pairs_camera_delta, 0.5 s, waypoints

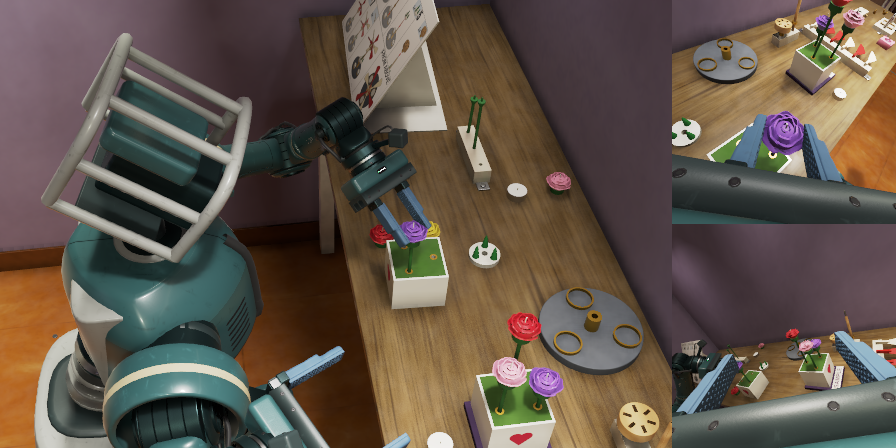R 31 193 937, 79 -38 48, 58 71 -39, 110. L 121 11 1353, 56 83 0, -72 48 -49, 40. Base. Camera 1944, 0 -70 -71

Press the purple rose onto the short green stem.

R: position x=+0 y=+0 z=+0 | L: position x=+0 y=+5 z=+5 grip=-10 | base forward=+0 left=+0 turn_left=+0.0
